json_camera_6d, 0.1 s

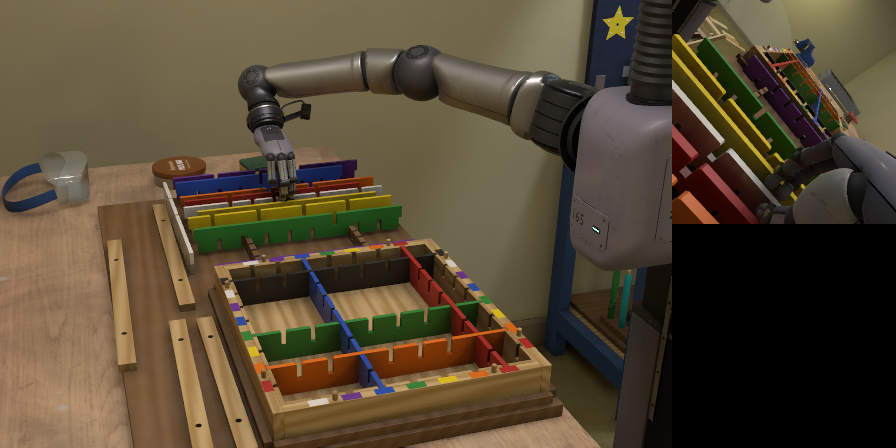R -87 -53 1534, 6 97 24, 28 21 -93, 12, tips 12 27 105, 20 52 106, 5 52 106, -8 34 55. Base. Camera 636, 0 -92 -40
{"arm": {"position": [-0.087, -0.053, 1.534], "rotation": [0.957, -0.121, 0.264, 0.285, 0.214, -0.934], "gripper": 0.012, "thumb": [0.012, 0.027, 0.105], "index": [0.020, 0.052, 0.106], "middle": [0.005, 0.052, 0.106], "ring": [-0.008, 0.034, 0.055]}, "base": [0.000, 0.000, 0.000]}

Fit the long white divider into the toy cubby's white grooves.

{"arm": {"position": [-0.087, -0.047, 1.537], "rotation": [0.957, -0.122, 0.263, 0.285, 0.213, -0.935], "gripper": 0.012, "thumb": [0.013, 0.027, 0.105], "index": [0.020, 0.052, 0.106], "middle": [0.005, 0.052, 0.106], "ring": [-0.008, 0.034, 0.055]}, "base": [0.000, 0.000, 0.000]}
